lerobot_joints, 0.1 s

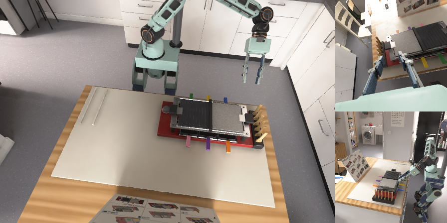R joints -63 29 22 83 -59 73 102, 339 528 241, 71 1 -70, 1 -100 0, 50. Torso joints 353. Base. Camera 1040 194 892, -57 -4 -82, -13 99 4
{"j1.pos": -62.9, "j2.pos": 29.3, "j3.pos": 22.1, "j4.pos": 83.2, "j5.pos": -59.5, "j6.pos": 72.9, "j7.pos": 102.0, "grip.pos": 36, "t1.pos": 353.3, "forward.pos": 0.0, "left.pos": 0.0, "turn_left.pos": 0.0}

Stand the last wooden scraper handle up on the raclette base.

{"j1.pos": -62.9, "j2.pos": 28.8, "j3.pos": 22.2, "j4.pos": 83.3, "j5.pos": -58.9, "j6.pos": 73.7, "j7.pos": 101.7, "grip.pos": 44, "t1.pos": 353.2, "forward.pos": 0.0, "left.pos": 0.0, "turn_left.pos": 0.0}
